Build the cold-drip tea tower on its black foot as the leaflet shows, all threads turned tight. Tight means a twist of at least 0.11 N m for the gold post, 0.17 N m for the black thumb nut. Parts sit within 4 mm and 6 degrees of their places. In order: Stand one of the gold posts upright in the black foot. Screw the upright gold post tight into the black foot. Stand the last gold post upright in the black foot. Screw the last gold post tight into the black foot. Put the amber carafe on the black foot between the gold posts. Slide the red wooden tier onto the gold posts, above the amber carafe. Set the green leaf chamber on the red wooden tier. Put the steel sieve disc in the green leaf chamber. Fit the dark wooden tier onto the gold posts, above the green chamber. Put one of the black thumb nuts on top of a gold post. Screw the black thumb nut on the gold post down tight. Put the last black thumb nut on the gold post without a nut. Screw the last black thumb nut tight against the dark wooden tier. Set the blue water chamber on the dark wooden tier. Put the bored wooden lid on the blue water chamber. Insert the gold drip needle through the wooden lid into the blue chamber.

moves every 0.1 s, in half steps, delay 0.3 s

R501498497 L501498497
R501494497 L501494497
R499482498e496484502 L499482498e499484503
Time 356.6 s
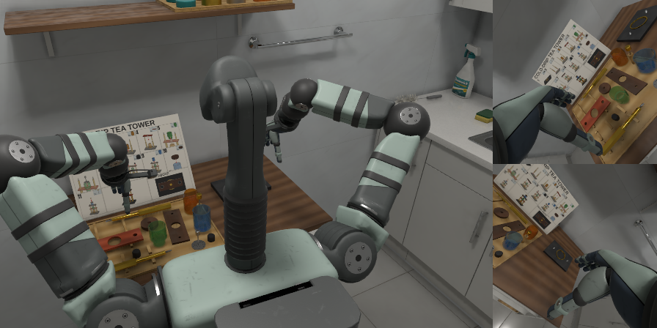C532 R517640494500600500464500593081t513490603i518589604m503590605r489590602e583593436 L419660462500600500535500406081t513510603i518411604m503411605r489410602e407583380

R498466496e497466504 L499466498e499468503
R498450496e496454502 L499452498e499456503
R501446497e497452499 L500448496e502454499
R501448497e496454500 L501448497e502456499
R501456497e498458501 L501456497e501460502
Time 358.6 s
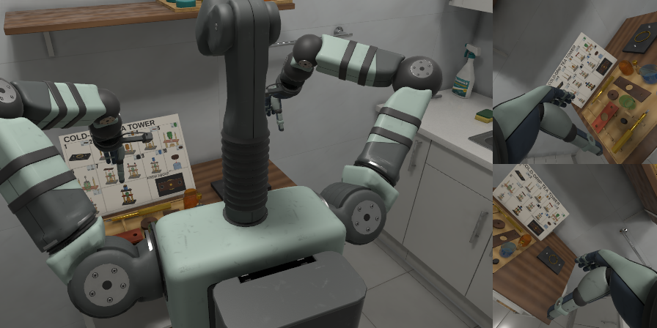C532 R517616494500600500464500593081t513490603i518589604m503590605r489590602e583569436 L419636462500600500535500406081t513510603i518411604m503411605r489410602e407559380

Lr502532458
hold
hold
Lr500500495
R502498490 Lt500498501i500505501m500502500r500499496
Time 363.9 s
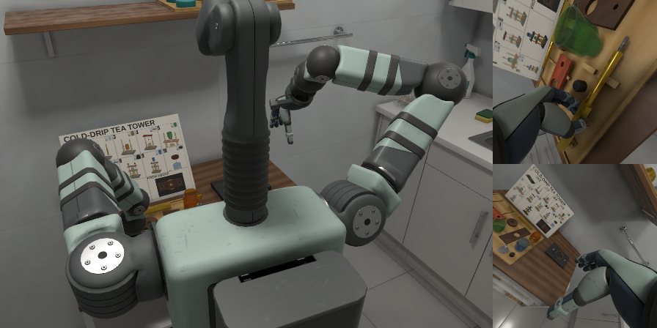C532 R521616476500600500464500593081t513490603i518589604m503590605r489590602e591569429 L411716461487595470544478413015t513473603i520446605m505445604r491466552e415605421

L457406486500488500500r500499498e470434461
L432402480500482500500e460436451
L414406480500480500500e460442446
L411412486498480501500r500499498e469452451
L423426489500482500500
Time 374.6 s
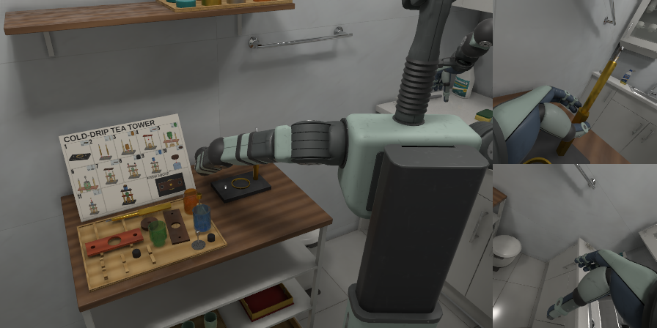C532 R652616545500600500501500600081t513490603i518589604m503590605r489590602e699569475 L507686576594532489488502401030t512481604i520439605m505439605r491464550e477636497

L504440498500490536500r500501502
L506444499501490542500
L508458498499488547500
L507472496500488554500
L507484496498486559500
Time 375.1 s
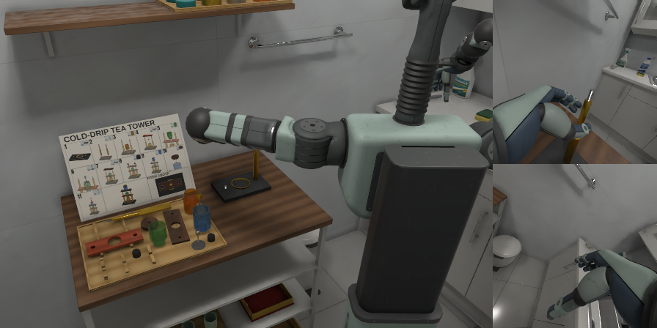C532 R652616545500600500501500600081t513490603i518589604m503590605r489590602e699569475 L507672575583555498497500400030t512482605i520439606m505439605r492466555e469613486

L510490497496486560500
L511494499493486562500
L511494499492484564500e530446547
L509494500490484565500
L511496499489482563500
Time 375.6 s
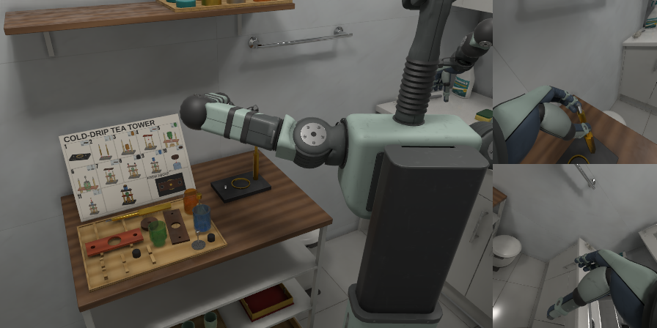C532 R651616544500600500501500600081t513490603i518589604m503590605r489590602e699569475 L509668575548588504509500400030t512482605i520439606m505439605r492466555e470603485

L509494500489456546500
L504496500495424521500
L502498499500402504500
L499500498503396501500e621470585
L498500496503396501500e640466575
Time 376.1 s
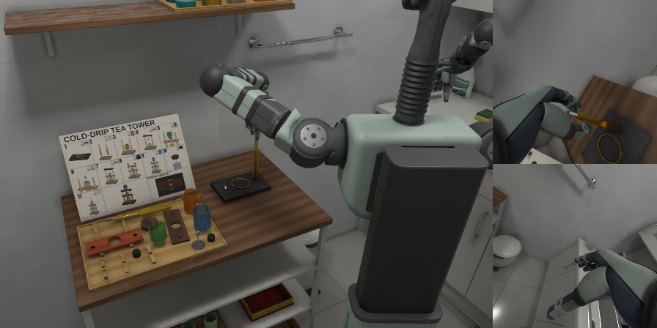C532 R652616545500600500501500600081t513490603i518589604m503590605r489590602e699569475 L509668575501600499536499407030t512482605i520439606m505439605r492466555e487587505

L498496496503396501500e647474563
L499494498503396501500e642496552
L499496498503396501500e635522547
L499498498500396500500e623546541
L499498498500398500500e609572540
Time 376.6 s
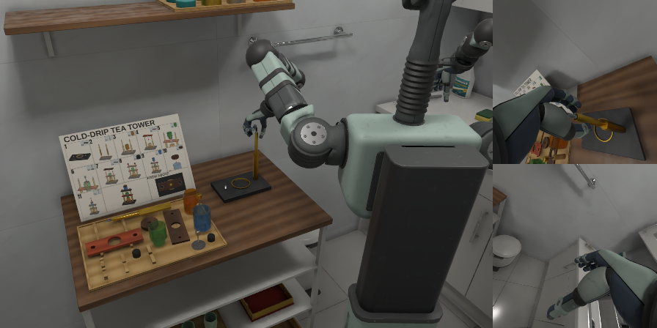C532 R652616545500600500501500600081t513490603i518589604m503590605r489590602e699569475 L508668574500600500596500473030t512482605i520439606m505439605r492466555e521580522

L501498497500404500500e589596536
L504500498502414499500e560602526
L505500497504416498500e529594519
L504498494502408499500e497584517
L500496491500416500500e470558511
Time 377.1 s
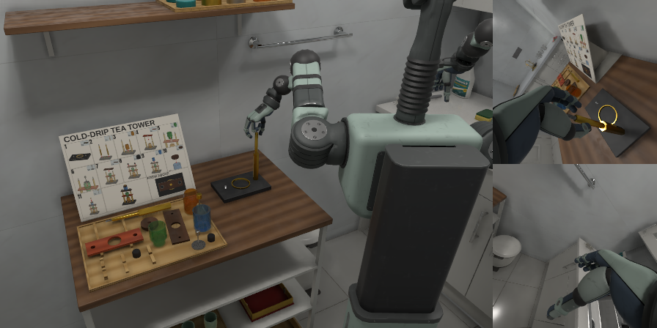C532 R652616545500600500501500600081t513490603i518589604m503590605r489590602e699570475 L508668575500600499581501559030t512482605i520439606m505439605r492466555e546598531

L496496491498448501500e472530507
hold
hold
hold
hold
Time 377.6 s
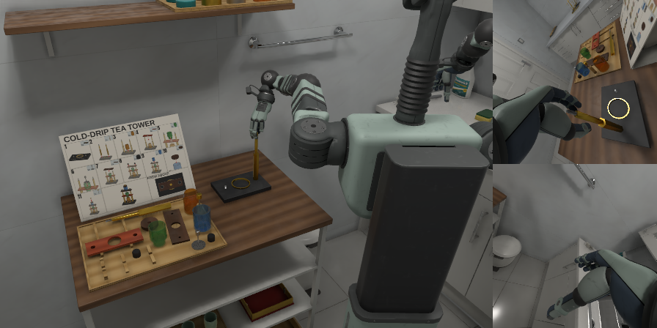C532 R652616545500600500501500600081t513490603i518589604m503590605r489590602e699569475 L508668575499600500532501595030t512482605i520439606m505439605r492466555e544610533

L498500496
L496502497
hold
L497500495
hold
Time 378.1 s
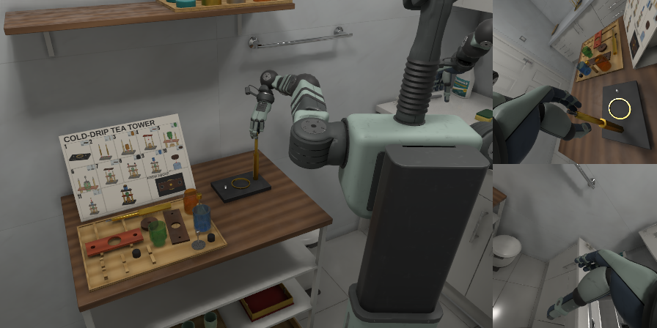C532 R652616545500600500501500600081t513490603i518589604m503590605r489590602e699570475 L508668575500600500531501595030t512482605i520439606m505439605r492466555e543610533

hold
L502498495502504499500t500498500i500502500m500501500
L505496493500508500500t500495500i500505500m500504500e511486499
L505496493500510500500t500494500i500506500m500505500e510482497
L502498495500508500500t500494500i500506500m500505500e506486499
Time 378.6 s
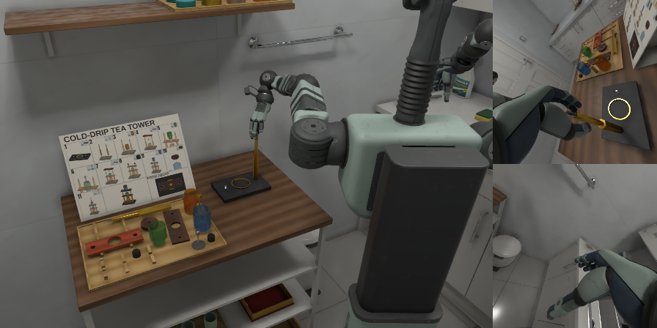C532 R652616545500600500501500600081t513490603i518589604m503590605r489590602e699570475 L508668574500600500532500595030t512482605i520439606m505439605r492466555e543609533

L498500496500508500500t500495500i500506500m500505500
L498500496499510498500t500495500i500506500m500505500
L499500498501510497500t500495500i500506500m500505500
L498500496502510499500t500496500m500505500
L498500496500510500500t500497499i500503499m500501500
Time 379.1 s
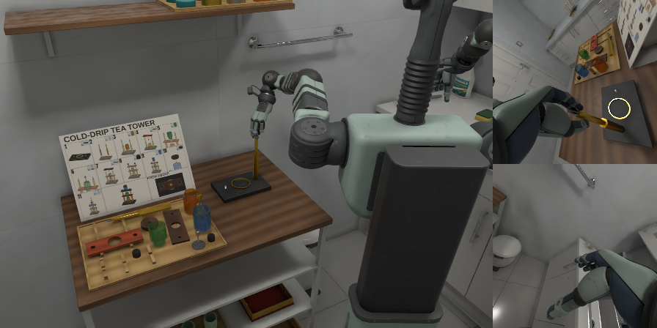C532 R652616544500600500501500600081t513490603i518589604m503590605r489590602e699569475 L509668574500600500539501592014t513474605i520448606m505446605r492466555e545605532

L500498496500516500500t501492497i499505498m500502499r500500499
L498500496500548500500r500500497
L496498497500586500500t501491498i499505499m500503499
L497498495498608501500t501490497i499506498m500503499
L497498495500610500500t501488496i499507497m500504498r500500498e493398459
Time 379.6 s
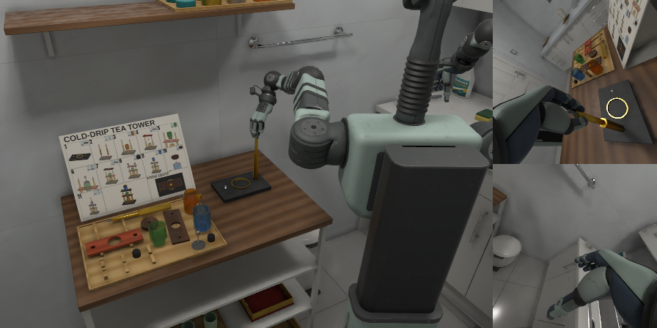C532 R652616545500600500501500600081t513490603i518589604m503590605r489590602e699569475 L509668574501600500548500588007t513471605i520452606m505450605r492466555e546603532

L496498497500610500500t500488496i499508497r500500498
L496498497500612500500r500500498
L496498497500612500500r500500498
L496498497500610500500
L496498497500612500500t499490497i498506498r500499498
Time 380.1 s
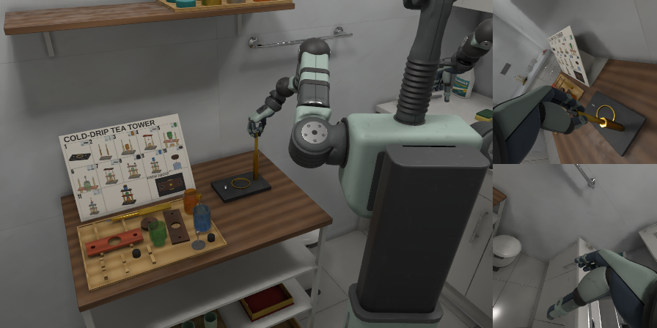C532 R652616544500600500501500600081t513490603i518589604m503590605r489590602e699569475 L509668574500600499600500507004t514469604i520452605m505452604r492466551e545575521

L496498497500612500500t499491497m500503499
L496498500499610498500t499492497
L496498500499612498500t499494498i499505498m500502499r500499499
L497498499500610500500
L497498499500612500500r500499499e394520479
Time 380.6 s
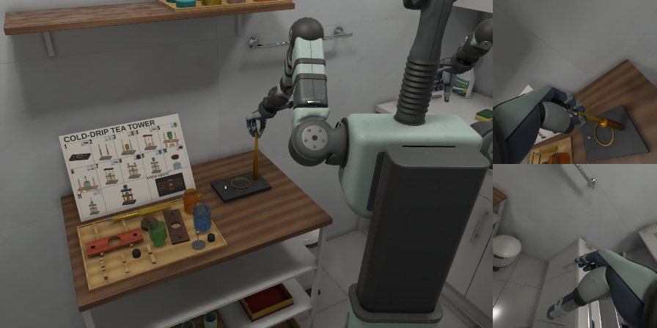C532 R652616544500600500501500600081t513490603i518589604m503590605r489590602e699569475 L510668573500600499568499426004t514469604i520452606m505451605r492466548e536565513

L499498498498614501500e400536487
L499498498498614501500t499492497
L499498498500614500500m500503499
L501498497499614498500t499491497
L501498497499616498500t499490496i498505498
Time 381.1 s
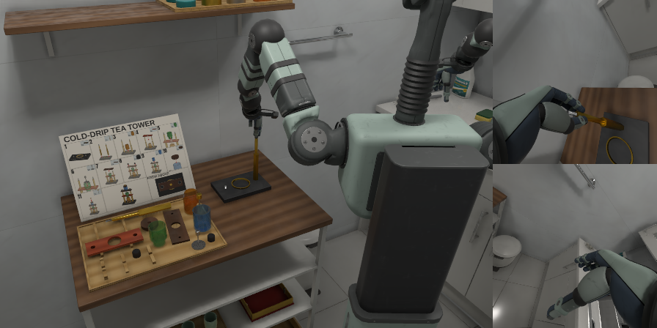C532 R652616544500600500501500600081t513490603i518589604m503590605r489590602e699569475 L510668574500600499465500406005t514469605i520453605m506451605r492464547e506569507

L504498498499614498500t499489496i498506498m499504498
L504498496499612498500
L504498496498612501500t499487496
L503500496498612501500t499486495m500504498e500616540
L501500497500612500500
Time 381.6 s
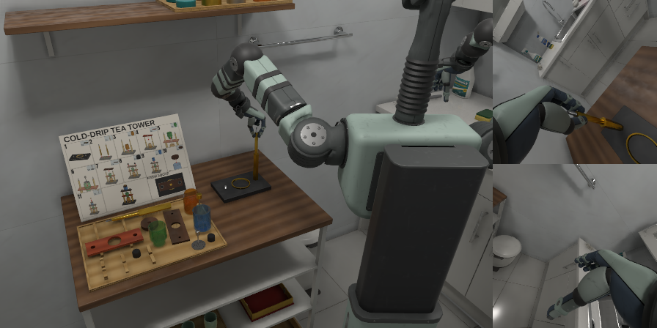C532 R651616545500600500501500600081t513490603i518589604m503590605r489590602e699569475 L509668574501600500402501480004t513469604i520453605m505452604r492464547e498589516

L502498495499612498500t499488496e547576541
L504500496497612499500t499489496e568542542
L504498496498614501500e574512537
L504498496498612501500t499490496i499504498e572488529
L504498494498614501500e570478523
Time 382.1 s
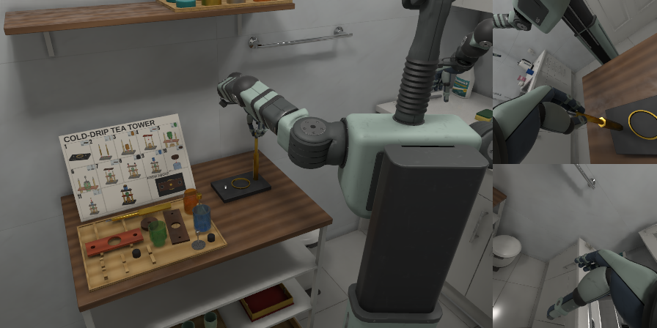C532 R652616545500600500501500600081t513490603i518589604m503590605r489590602e699570475 L508668574501600501431500572004t513469604i520454605m505451604r492464547e506610526

L504498494498614501500i499504499
L502498495500610500500t500486495i499505499e555484513
L502498495500602500500t500484494i499506498m500505498e559484511
L503496492498570501500
L501496493498528501500t499486495i499505498
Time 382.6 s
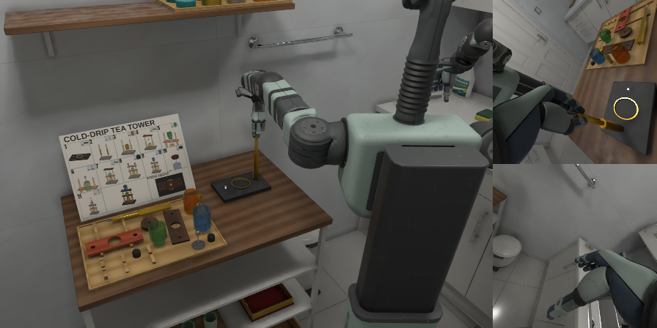C532 R652616545500600500501500600081t513490603i518589604m503590605r489590602e699569475 L508668574501600500523500597004t513469604i520454605m505452604r492464547e521606531

Lt498487495i499505498m500504498
Lt498488496i499504498
Lt498490497i499503499m500503499
L501498493500496500500t499496499i499501500m500501500
L501498493500492500500t500500499i500500501m500499500
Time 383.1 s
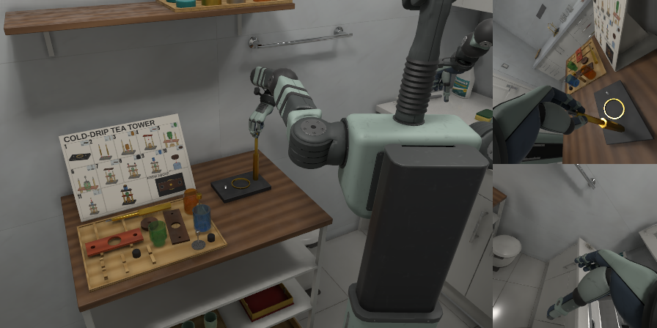C532 R652616545500600500501500600081t513490603i518589604m503590605r489590602e699570475 L508668574500600499560500580003t514469604i520454605m505452604r492464547e527605532

L499498494502488499500t500500499i500499500
L499498494502488499500t500500499m500499500
L499498494501488502500t499500500i500499499m500498500
L500498496501486502500t500501500i500497500m500497500
L501498497501458502500t499505500i500493500m500494500r500501502
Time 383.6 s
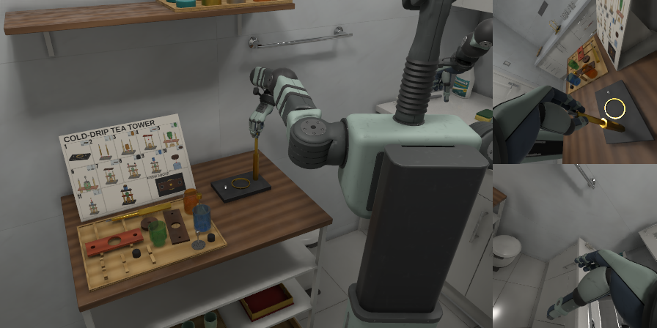C532 R652616544500600500501500600081t513490603i518589604m503590605r489590602e699570475 L508668574501600500556500583007t514472604i520453606m505451604r492464547e526604532

L500500496502422499500t499505500i500493500r500501504
L498500496502396499500m500497501r500501504
L498500496503388501500t499501500m501499501r500501505
L498498496501384502500r500501504
L498498496501386502500m500499500r500501503
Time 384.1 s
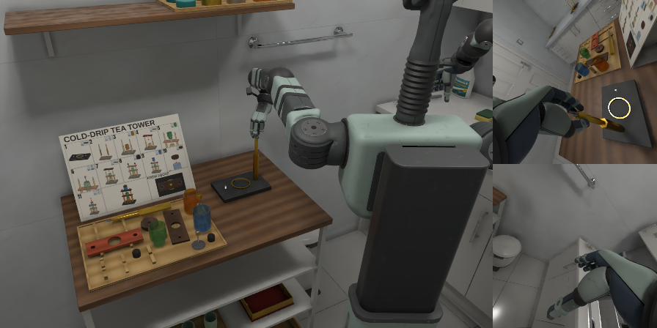C532 R652616545500600500501500600081t513490603i518589604m503590605r489590602e699570475 L508668574500600500519500598018t513477604i520446605m505446604r492465550e520604530

L498498496500386500500r500500502
L500498496503386501500
L500498496503388501500
L500498496501386502500
L499498498500386500500
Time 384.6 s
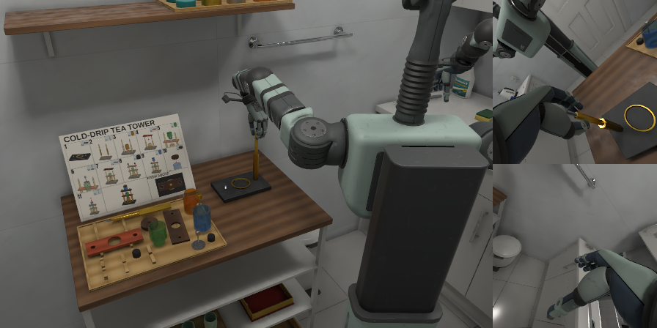C532 R652616545500600500501500600081t513490603i518589604m503590605r489590602e699570475 L508668574500600500433500574020t512477604i520445605m505444605r492466555e508601525

L499498498503386501500
L499498498503386501500e435474418
L501498497503386501500
L501498497503386501500
L501500497501386502500
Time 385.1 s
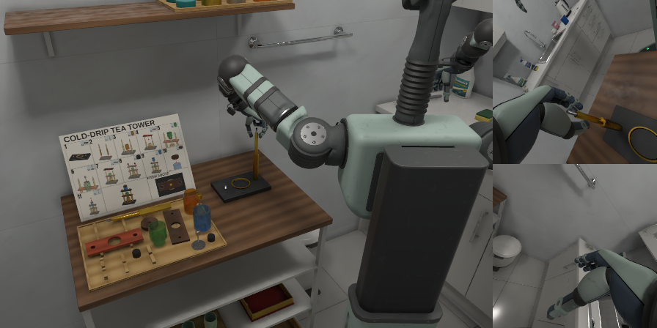C532 R652616545500600500501500600081t513490603i518589604m503590605r489590602e699570475 L509668574500600499404500472020t512477604i520445605m505444605r492466555e487587504

L500500500501386502500
L501498502504388503500e518480509
L502498499504388503500
L502498499503390501500
L502498499503392501500
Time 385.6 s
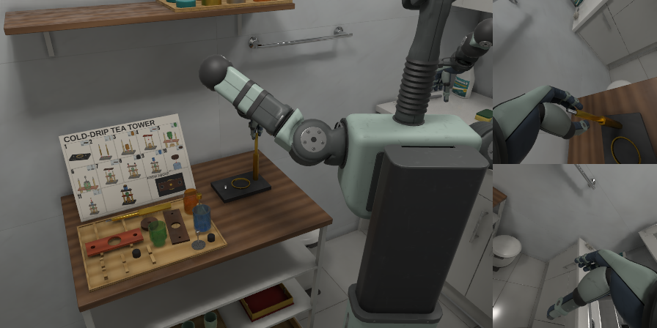C532 R652616544500600500501500600081t513490603i518589604m503590605r489590602e699569475 L509668574501600499473499404020t512477604i520445605m505444605r492466555e482583495

L502498499503390501500
L502498499503390501500
L502498499503390501500
L499500498503388501500e617520569
L498500496502386499500e630522558
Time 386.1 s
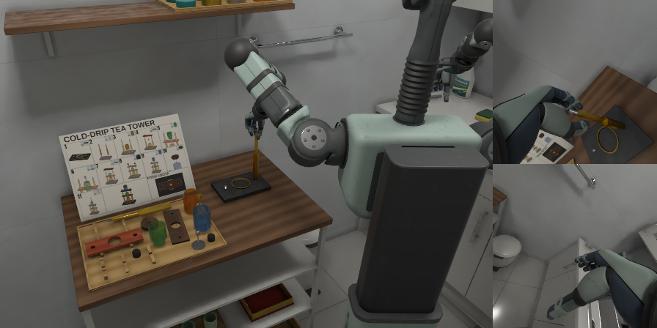C532 R652616545500600500501500600081t513490603i518589604m503590605r489590602e699569475 L509668574500600499565499424020t512477604i520445605m505444605r492466555e505577512

L499498498501386502500e634536549
L499498498501386502500e623560546
L501498497503392501500e599582542
L501498497502402499500e575600534
L502500499502408499500e555604526
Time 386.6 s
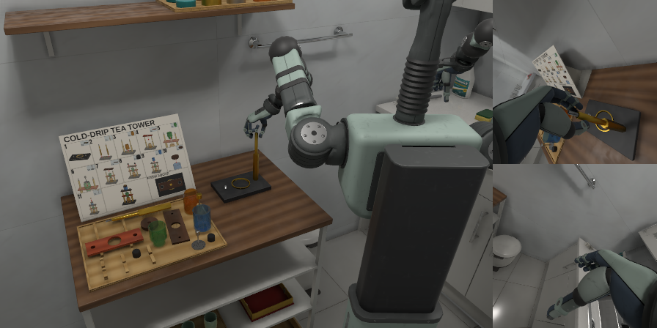C532 R652616544500600500501500600081t513490603i518589604m503590605r489590602e699569475 L508668573500600499599500515020t512477604i520445605m505444605r492466555e536585526

L503498501502408499500
L501496497502404499500e482582518
L499498494500428500500
hold
L498498492499492498500
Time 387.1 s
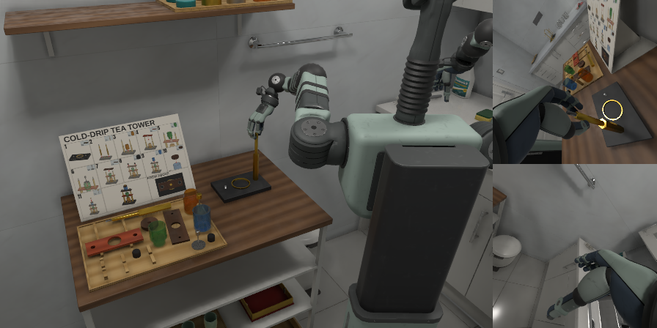C532 R652616545500600500501500600081t513490603i518589604m503590605r489590602e699569475 L509668574500600500550500586020t512477604i520445605m505444605r492466555e546608533

hold
hold
L499498498502504499500t500499500i500501500m500501500
L499500498502508499500t500495500i500504500m500504500e501490497
L498500496500510500500i500505500m500505500e504486498
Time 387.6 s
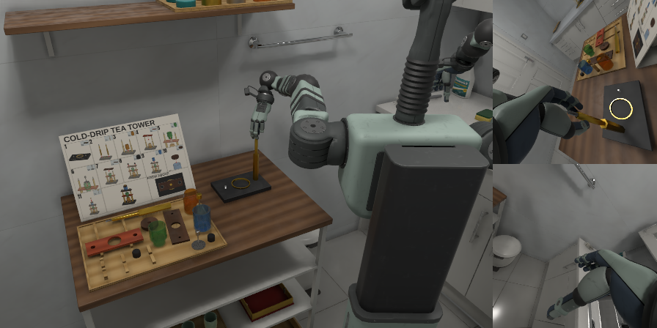C532 R652616544500600500501500600081t513490603i518589604m503590605r489590602e699569475 L509668574500600499529501596020t512477604i520445605m505444605r492466555e543610533

L500498496500510500500t500495500i500505500m500505500e506488499
L500498496500510500500t500496500i500505500m500505500e506492499
L500500496500516500500t500498500i499501500m500501500
L498500496500550500500t501492498i499503499m500503499r500500499
L496500497500588500500t501487495i499506497m500505497r500500497
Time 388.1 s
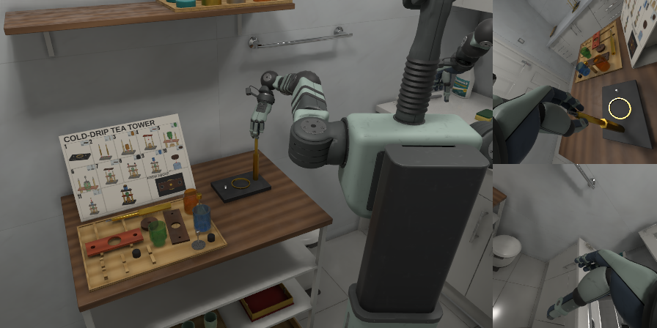C532 R652616545500600500501500600081t513490603i518589604m503590605r489590602e699569475 L509668574500600500535500594011t513473605i520449605m505449605r492466555e544607533

L497498495500608500500t501492497i499504498m500503498
L497496495500614500500t500492497e489388461
L497496495500616500500t499490497i499504499m500502499r500500498
L496498497500614500500t499489496i499506498m500503499r500500498
L496498497500614500500t499487495i499507497m500504498r500500498
